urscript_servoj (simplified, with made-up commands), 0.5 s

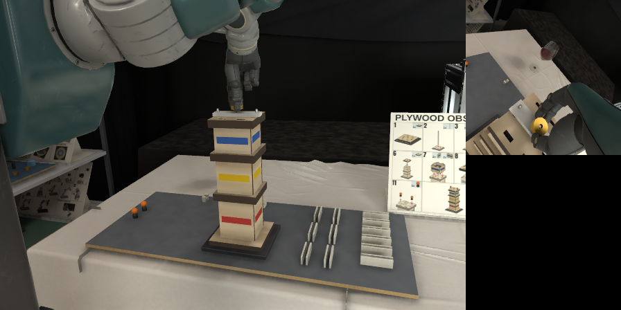R joints 132 54 -135 129 69 -45 62, 476 -126 361, 0 1 -100, 94 35 0, 20, tips 15 29 124, 24 63 125, 7 65 126, -10 43 56, -22 42 50. Torso joints 756. Base. Camera -336 -407 498, 90 33 -29, 33 -94 -5
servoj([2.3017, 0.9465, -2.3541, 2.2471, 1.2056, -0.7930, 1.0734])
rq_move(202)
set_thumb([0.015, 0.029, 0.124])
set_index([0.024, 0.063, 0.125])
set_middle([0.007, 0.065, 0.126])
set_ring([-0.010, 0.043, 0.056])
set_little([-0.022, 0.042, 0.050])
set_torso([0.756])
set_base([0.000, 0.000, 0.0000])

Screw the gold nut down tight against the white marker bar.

servoj([2.1358, 0.6601, -2.1308, 2.2034, 1.2518, -1.4914, 2.1354])
rq_move(243)
set_thumb([0.017, 0.043, 0.120])
set_index([0.023, 0.058, 0.124])
set_middle([0.006, 0.057, 0.122])
set_little([-0.021, 0.041, 0.051])
